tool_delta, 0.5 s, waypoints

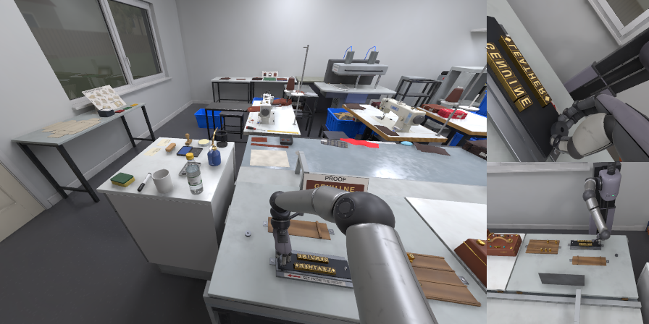R 140 620 312, 0 100 0, 1 0 -100, 18, tips 13 24 104, 20 54 105, 5 55 105, -8 36 47. Base. Camera 670, 0 57 82, 100 0 0

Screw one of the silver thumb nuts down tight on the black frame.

R500501508500500500485t500512497i499495499m501494498r500500500 B500500500
